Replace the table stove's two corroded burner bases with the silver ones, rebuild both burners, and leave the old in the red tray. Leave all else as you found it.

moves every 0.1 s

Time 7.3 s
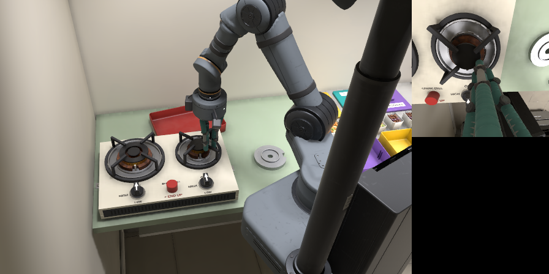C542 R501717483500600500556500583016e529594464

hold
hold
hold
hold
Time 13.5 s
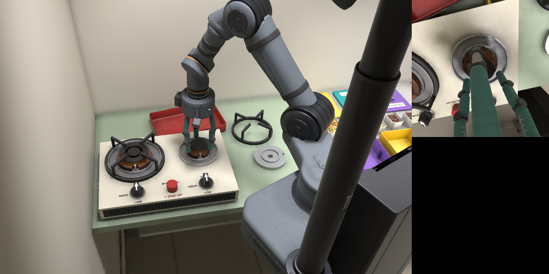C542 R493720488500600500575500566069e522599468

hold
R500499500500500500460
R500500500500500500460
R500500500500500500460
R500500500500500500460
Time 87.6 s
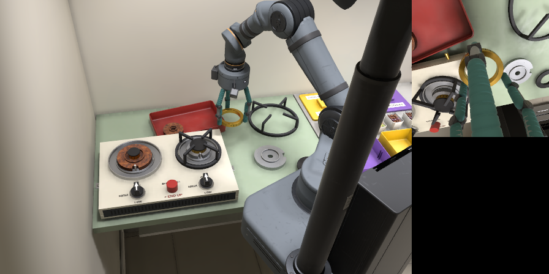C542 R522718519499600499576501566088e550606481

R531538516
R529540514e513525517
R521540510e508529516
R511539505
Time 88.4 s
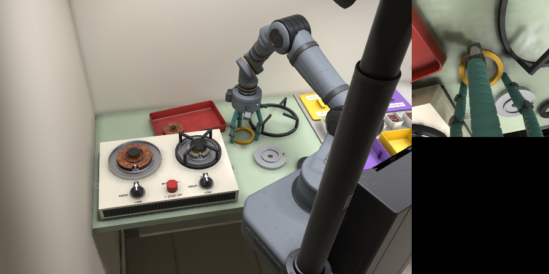C542 R533743525500600500576500565088e554624492

hold
R500501500500500500513
hold
hold
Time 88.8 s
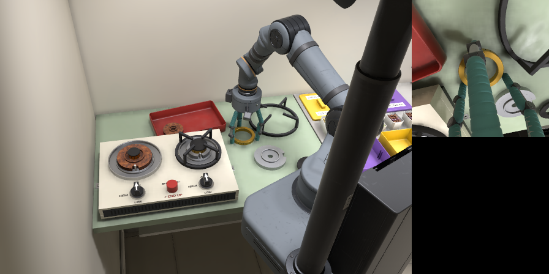C542 R533743525500600500576500565098e554624492

hold
hold
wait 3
R500489500
R499477499
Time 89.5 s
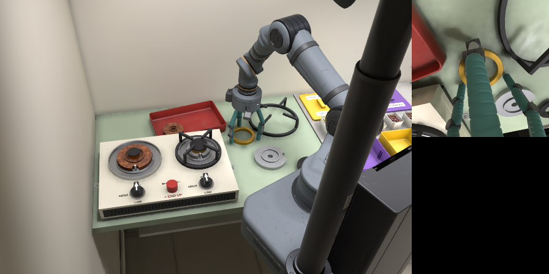C542 R533741525500600500576500565101e554623492

R497465498
R494457497500500500460
R484456492500500500460
R474459487500500499460
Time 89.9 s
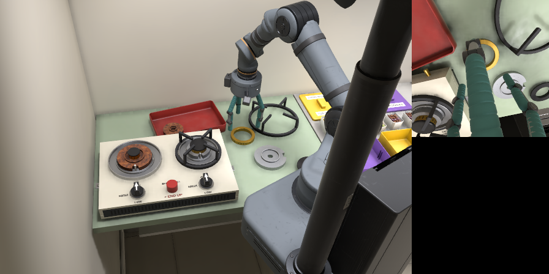C542 R530724523499600501576500565098e555611485

R468464484499500499460
R465469483499500500461
R461480481
R457490478
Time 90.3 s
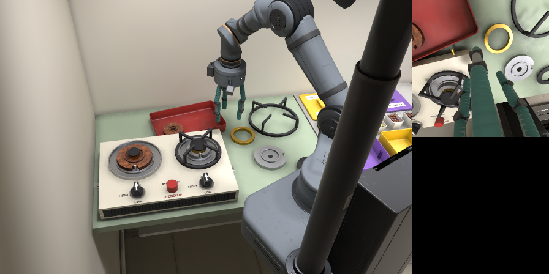C542 R514711515499600500575500566064e548604478

R453497477e473505489
R452500477
R454500477
R454500478500500500500
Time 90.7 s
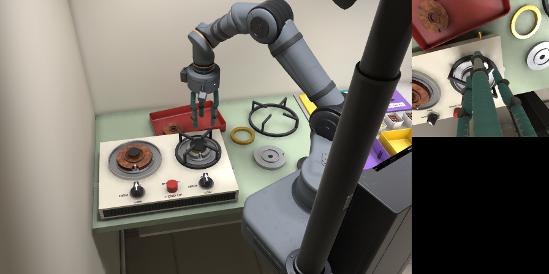C542 R494710504500600500575500566052e535606473

R453501478
R453500477
R453500477
R453500477
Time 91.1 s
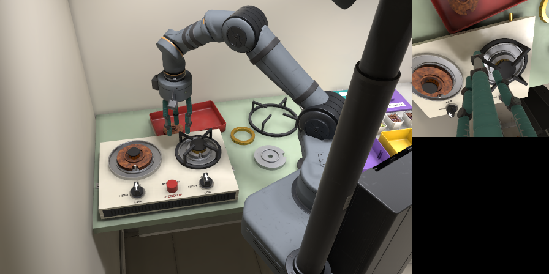C542 R473710494500600500575500566052e520609469

R453501477
R453501477
R455502477
R456503478
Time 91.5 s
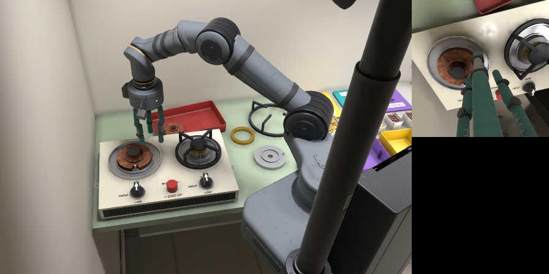C542 R453710483501600500575500566052e504615463

R465503483
R475502488
R488500495
R497500499
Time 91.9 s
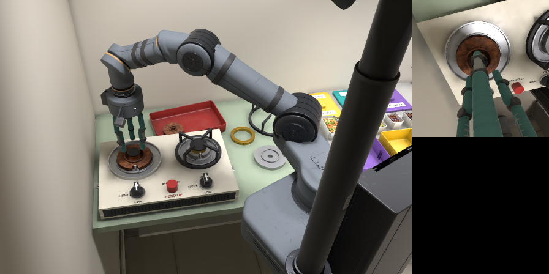C542 R441711477501600500575499566052e494619459

hold
hold
R500508500
R500517500e500512502
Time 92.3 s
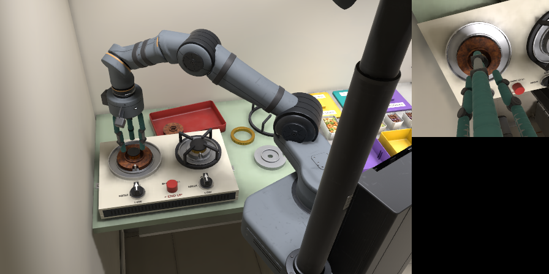C542 R441712477500600500575500566052e494620459

R500519500
R500515501
R500509500
hold
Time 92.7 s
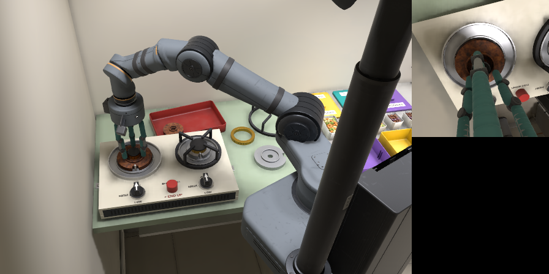C542 R441719477500600500575500566052e494624460

R500500500
R500500500500500500460
R500500500500500500460
R500500500500500500460
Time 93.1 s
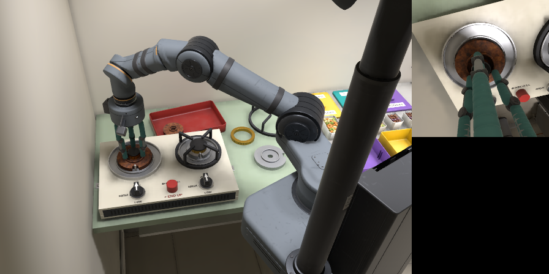C542 R441719477500600500575500566045e494624460

R500500500500500500460
R500500500500500500490
R500500500500500500490
R500500500500500500490
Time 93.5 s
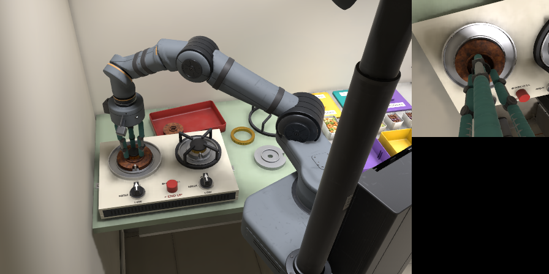C542 R441719477500600500575500566038e494624460

hold
hold
hold
R502490499
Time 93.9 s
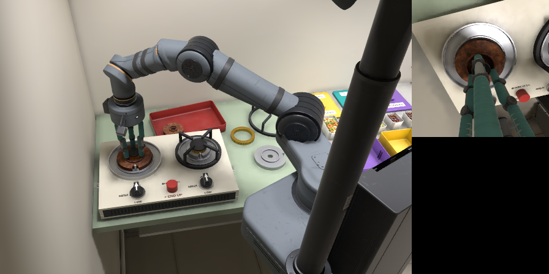C542 R441719477500600500575500566038e494624460

R506482498
R518484494
R529492489
R540498485
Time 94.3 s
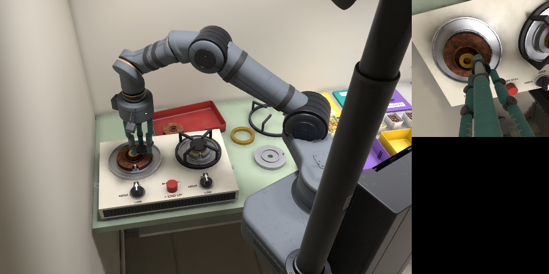C542 R451713474499600501575500566038e501617459

R547503482
R546507482
R540510484
R526520490
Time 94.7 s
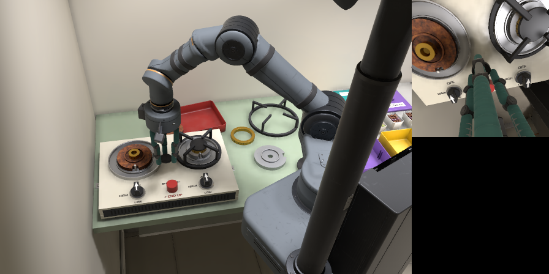C542 R468716468499600501575500566038e516609455

R513528495
R504526498
R500518500
R500509500
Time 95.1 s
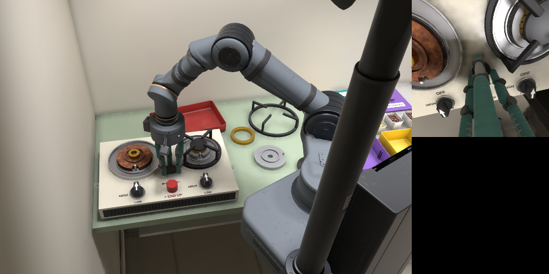C542 R472727466500600500575500566038e514614456

hold
hold
R500501500500500500513
hold
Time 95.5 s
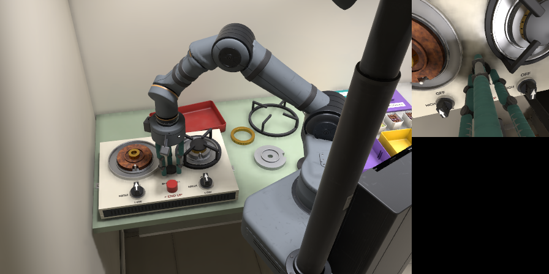C542 R472727466500600500575500566040e514614456

hold
hold
hold
hold
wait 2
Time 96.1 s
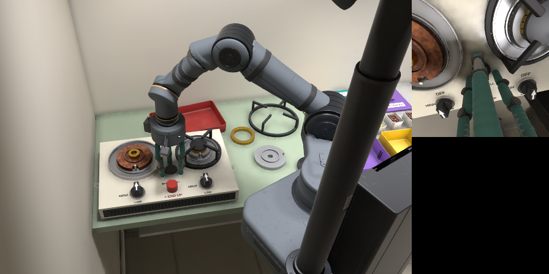C542 R472727466500600500575500566051e514614456

R500489500
R500478500
R500467500
R498462501500500500496
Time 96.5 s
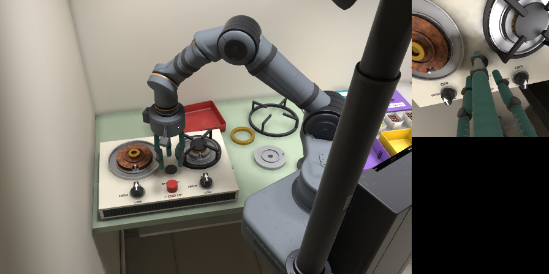C542 R471716466499600500575500566051e517609455

R490469504
R481482507e491504503
R469495512e479514506
R459503516
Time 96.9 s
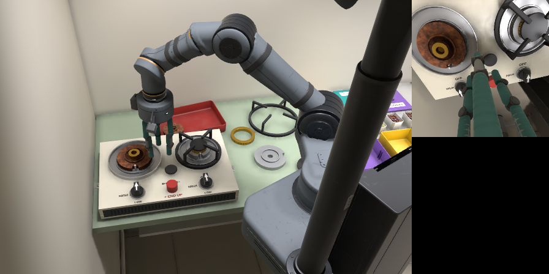C542 R461710470500600500575500566047e514608456

R453506517
R454506517
R464505514
R475503510
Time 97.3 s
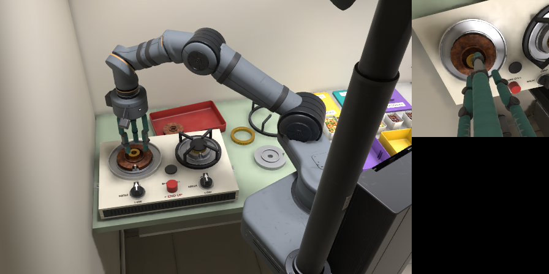C542 R443712476500600500575500566047e498619459

R487502506
hold
hold
hold
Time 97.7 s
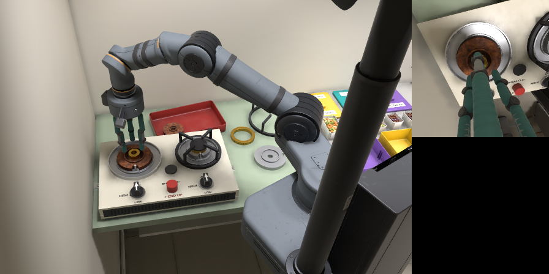C542 R441712478500600500575500566047e495621460

R500508500
R500517500
R500519500
R500515500
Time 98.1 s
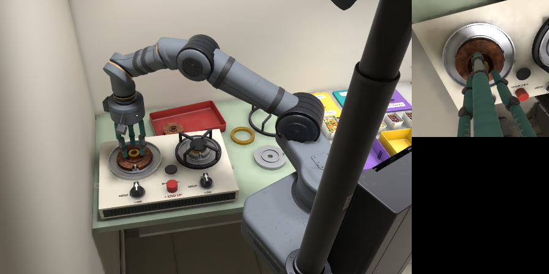C542 R441719478500600500575500566047e494623460

R500509500
hold
R500500500
R500500500500500500460
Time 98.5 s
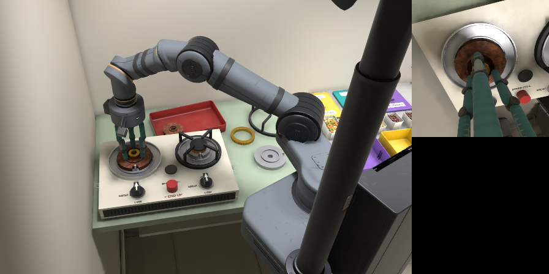C542 R441720477500600500575500566047e494625460

R500500500500500500460
R500500500500500500460
R500500500500500500460
hold
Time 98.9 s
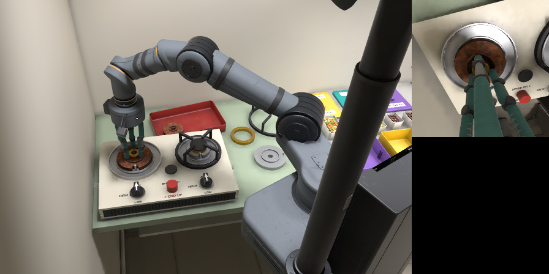C542 R441720477500600500575500566035e494625460

hold
hold
hold
hold
hold
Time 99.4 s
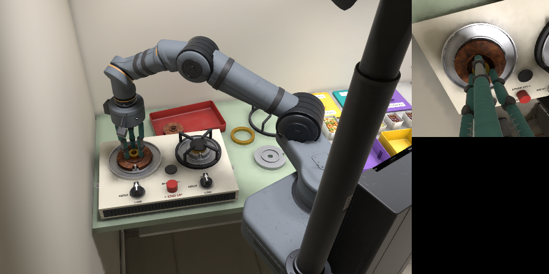C542 R441720477500600500575500566035e494625460

R501491501
R503483504
R509484510
R515489518
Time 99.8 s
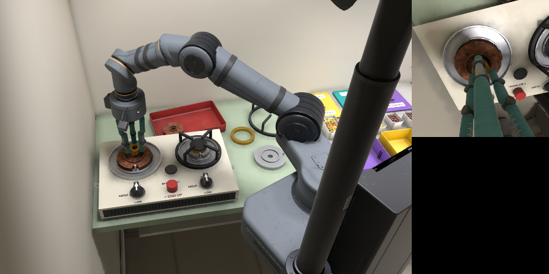C542 R443715479500600500575500566035e496621461

R522496528
R528502534
R529508537
R528512535
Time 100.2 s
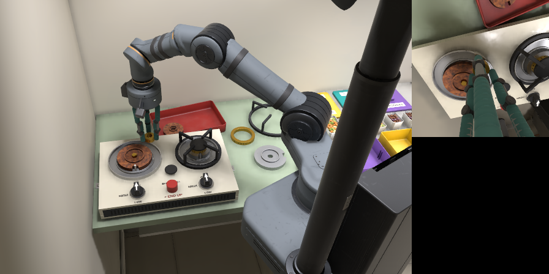C542 R454715494499600500575500566035e504620469

R523518529e513512519
R516521520
R509519511
R504514504
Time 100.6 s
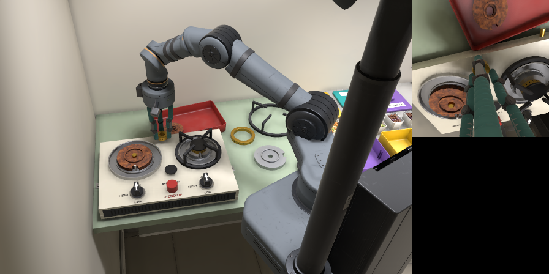C542 R461724504500600500575500566035e508625476

R501507501
hold
hold
R500500500500500500513
